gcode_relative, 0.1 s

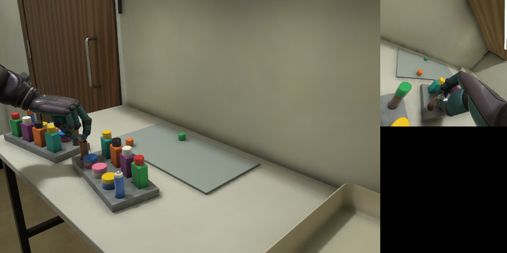R 452 170 86, 27 -22 -94, 68 -64 35, 9, tips 15 34 124, 24 58 126, 7 58 125, -10 43 56, -22 42 51. Base. Camera 31 -572 430, 70 61 -37, 66 -75 1

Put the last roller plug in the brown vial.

G91 G1 X0.8 Y-1.6 Z-0.5 A2.0 B2.1 C0.1 S0.0
